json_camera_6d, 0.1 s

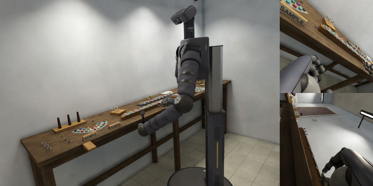R 198 111 1653, -80 34 49, -60 -49 -63, 0, tips 16 36 124, 17 56 125, 6 45 63, -10 42 56, -22 42 51. L 70 227 1296, 65 2 76, 76 -15 -64, 28, tips 16 -17 107, 17 -77 108, 6 -44 74, -10 -40 66, -21 -39 60. Base. Camera 521, -9 -97 -22
{"right": {"position": [0.198, 0.111, 1.653], "rotation": [-0.023, 0.799, -0.601, -0.595, -0.494, -0.634], "gripper": 0.000, "thumb": [0.016, 0.036, 0.124], "index": [0.017, 0.056, 0.125], "middle": [0.006, 0.045, 0.063], "ring": [-0.010, 0.042, 0.056], "little": [-0.022, 0.042, 0.051]}, "left": {"position": [0.070, 0.227, 1.296], "rotation": [-0.103, -0.989, 0.111, 0.757, -0.150, -0.636], "gripper": 0.028, "thumb": [0.016, -0.017, 0.107], "index": [0.017, -0.077, 0.108], "middle": [0.006, -0.044, 0.074], "ring": [-0.010, -0.040, 0.066], "little": [-0.021, -0.039, 0.060]}, "base": [0.000, 0.000, 0.000]}

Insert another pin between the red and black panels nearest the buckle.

{"right": {"position": [0.196, 0.111, 1.655], "rotation": [-0.022, 0.801, -0.598, -0.595, -0.491, -0.636], "gripper": 0.000, "thumb": [0.018, 0.048, 0.120], "index": [0.019, 0.044, 0.121], "middle": [0.006, 0.045, 0.063], "ring": [-0.011, 0.043, 0.056], "little": [-0.022, 0.042, 0.051]}, "left": {"position": [0.070, 0.227, 1.296], "rotation": [-0.103, -0.989, 0.110, 0.757, -0.150, -0.636], "gripper": 0.028, "thumb": [0.016, -0.017, 0.106], "index": [0.017, -0.077, 0.108], "middle": [0.006, -0.044, 0.074], "ring": [-0.010, -0.040, 0.066], "little": [-0.021, -0.039, 0.060]}, "base": [0.000, 0.000, 0.000]}
